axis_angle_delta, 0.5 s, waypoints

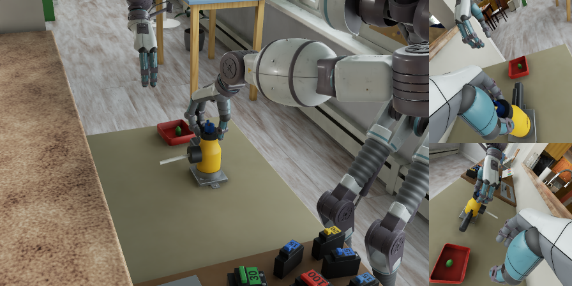R 608 -512 211, 3 5 -100, 50 86 6, 55, tips 21 20 153, 34 96 155, 9 96 155. L 598 -222 149, 1 1 -100, -19 98 1, 39, tips 29 -26 153, 30 -88 155, 5 -84 154. Base. Camera 1365 725 813, -55 -67 -50, -78 63 3

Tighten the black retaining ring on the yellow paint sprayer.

right position: 0.0 0.0 0.0; thumb: 0.0 0.0 0.0; index: 0.0 0.0 0.0; middle: 0.0 0.0 0.0
left position: -0.3 0.0 0.0; rotation: -0.02 0.01 -1.00 30.3; gripper: 2.2; thumb: -1.1 -3.5 -1.1; index: 0.0 2.4 -0.7; middle: 0.2 1.1 -0.4
base: 0.0 0.0 0.0
